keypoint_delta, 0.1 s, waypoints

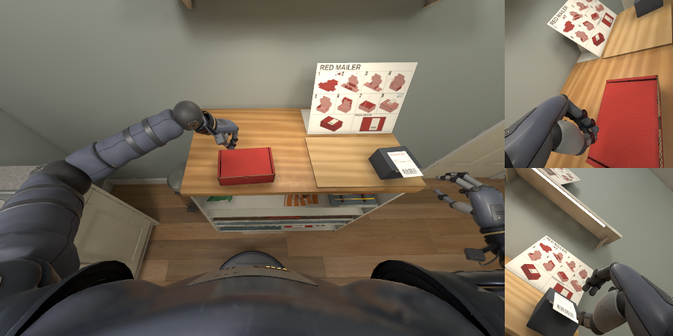R 583 464 235, -6 58 81, -5 -81 58, 31, tips 15 24 124, 24 69 126, 7 70 125, -10 40 66, -22 39 60. L -82 485 412, 0 100 0, -69 0 -72, 0, tips 15 -42 124, 23 -50 125, 6 -50 125, -10 -41 60, -22 -41 54. Base. Head 0 57. Camera 1495, 0 84 54, 100 0 0

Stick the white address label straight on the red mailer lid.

R507530499500491509501496501t500501500i500500500m500500500r500499498l500500500 L501501500499500500499500501t500497499i500501500m500501500r500500499l500500500 B500500500
